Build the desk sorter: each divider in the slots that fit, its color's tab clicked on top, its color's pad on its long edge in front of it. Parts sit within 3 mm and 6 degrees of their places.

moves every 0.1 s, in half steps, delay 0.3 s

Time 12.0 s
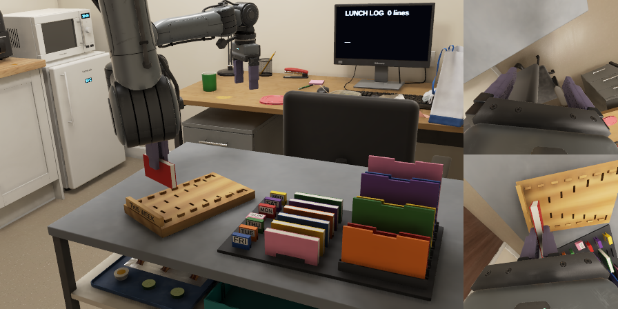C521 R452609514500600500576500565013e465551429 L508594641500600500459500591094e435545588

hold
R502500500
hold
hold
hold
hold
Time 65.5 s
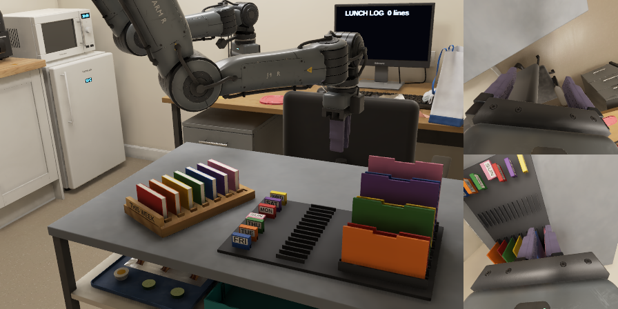C521 R558600511500600500553500585020e479549470 L508594641500600500459500591094e435545588

R570494461500492498500
R553502470500494498500
R531510481
R514514493
R504510498
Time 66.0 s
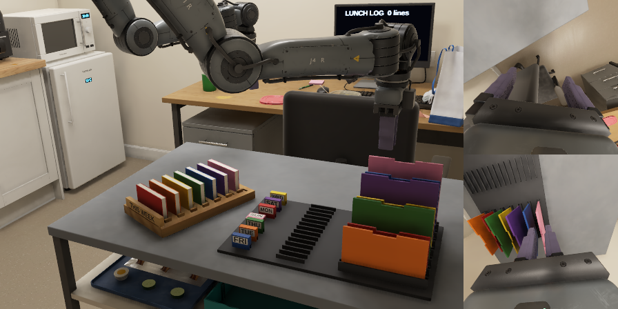C521 R579596499500600500545500589020e497541468 L508594641500600500459500591094e435545588

hold
hold
hold
hold
R506510498
R512520496
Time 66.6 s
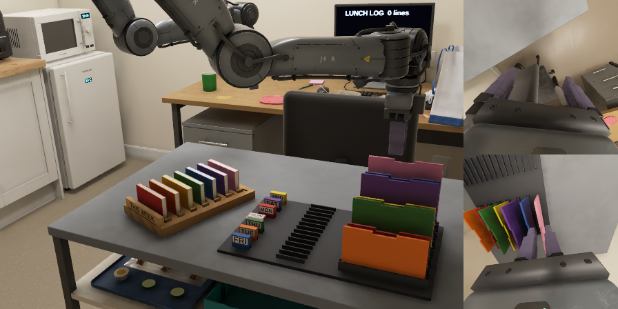C521 R582598497500600500544500590020e501539465 L508594641500600500459500591094e435545588

R514528495
R512536496500500500480
R506532496
R502522498
R500512500
